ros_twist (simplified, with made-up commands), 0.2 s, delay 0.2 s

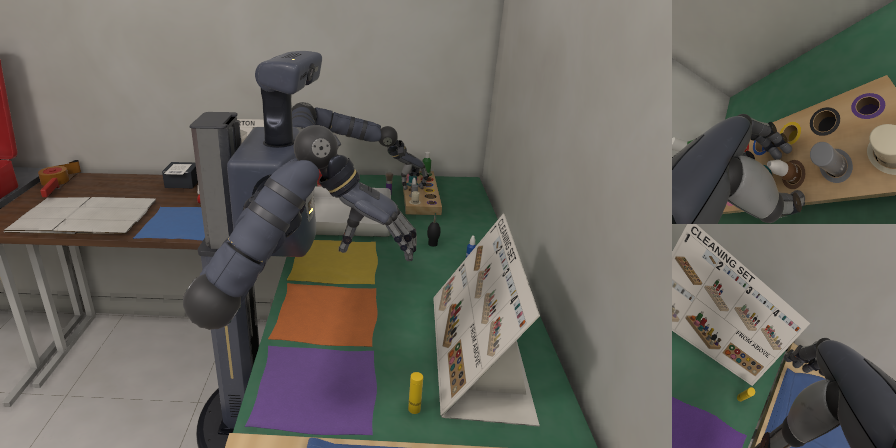R 299 -419 356, 0 0 -100, 100 0 0, 96, tips 15 -12 123, 21 106 124, 4 106 125, -13 107 122, -28 104 102. L 433 616 53, 0 0 -100, -95 -31 0, 46, tips 15 -17 125, 24 -77 126, 6 -78 126, -10 -41 65, -21 -39 59. Base. Camera 299 -1293 842, -7 89 -45, 100 8 -1

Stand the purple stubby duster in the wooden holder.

right_twist: {linear: {x: 0.000, y: 0.000, z: 0.000}, angular: {x: 0.00, y: 0.00, z: 0.00}}
right_gripper: {position: 0.096}
right_thumb: {thumb_x: 0.000, thumb_y: 0.000, thumb_z: 0.000}
right_index: {index_x: 0.000, index_y: 0.000, index_z: 0.000}
right_middle: {middle_x: 0.000, middle_y: 0.000, middle_z: 0.000}
right_ring: {ring_x: 0.000, ring_y: 0.000, ring_z: 0.000}
right_little: {little_x: 0.000, little_y: 0.000, little_z: 0.000}
left_twist: {linear: {x: 0.000, y: 0.000, z: 0.054}, angular: {x: 0.00, y: 0.00, z: 0.00}}
left_gripper: {position: 0.046}
left_thumb: {thumb_x: 0.000, thumb_y: 0.000, thumb_z: 0.000}
left_index: {index_x: 0.000, index_y: 0.000, index_z: 0.000}
left_middle: {middle_x: 0.000, middle_y: 0.000, middle_z: 0.000}
left_ring: {ring_x: 0.000, ring_y: 0.004, ring_z: 0.005}
left_little: {little_x: 0.000, little_y: 0.000, little_z: 0.000}
cmd_vel: {linear: {x: 0.000, y: 0.000}, angular: {z: 0.00}}
